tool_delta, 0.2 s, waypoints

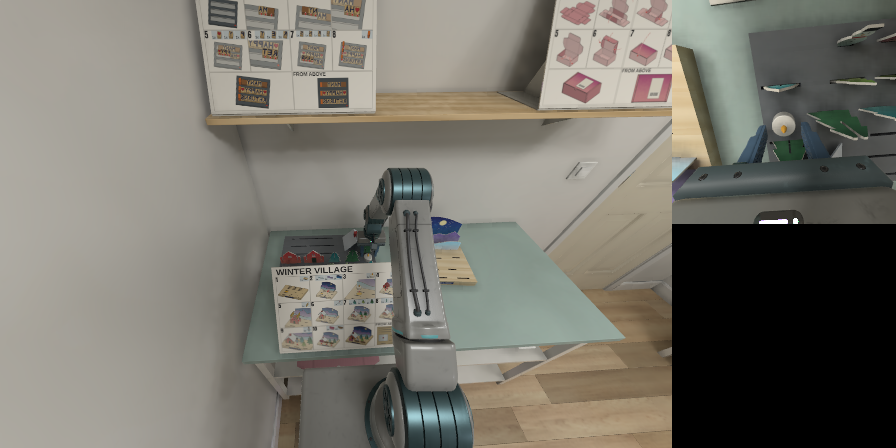R 141 758 624, -1 100 1, -100 -1 -4, 48. Base. Head -3 43. Camera 810, 0 68 73, 100 0 0

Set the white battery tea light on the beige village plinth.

R500500517500500500500 B500500500
